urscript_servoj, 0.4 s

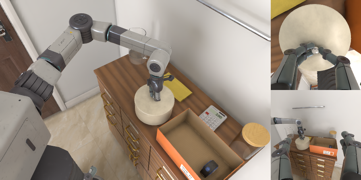R joints 43 56 -22 137 -99 37 -88, 423 -29 403, 48 87 -7, 88 -48 1, 126, tips 0 -75 146, 12 74 147, -12 74 147. L joints -46 97 48 98 -87 84 -55, 472 477 119, 0 0 -100, 38 -93 0, 9, tips 0 14 144, 12 -11 146, -12 -13 146. Torso joints 256. Camera 503 -118 924, -13 60 -79, 98 19 -2
servoj([0.7531, 0.9713, -0.3815, 2.3957, -1.7203, 0.6417, -1.5407]) # right
rq_move(0) # right
set_thumb([0.000, -0.075, 0.146]) # right
set_index([0.012, 0.074, 0.147]) # right
set_middle([-0.012, 0.074, 0.147]) # right
servoj([-0.8062, 1.7006, 0.8304, 1.7032, -1.5099, 1.4641, -0.9551]) # left
rq_move(236) # left
set_thumb([0.000, 0.014, 0.144]) # left
set_index([0.012, -0.011, 0.146]) # left
set_middle([-0.012, -0.013, 0.146]) # left
set_torso([0.256])

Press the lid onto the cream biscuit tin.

servoj([-0.8226, 1.7031, 0.8202, 1.7025, -1.5137, 1.4367, -0.9541]) # left
rq_move(255) # left
set_thumb([0.000, -0.011, 0.130]) # left
set_index([0.012, 0.009, 0.136]) # left
set_middle([-0.012, 0.008, 0.136]) # left
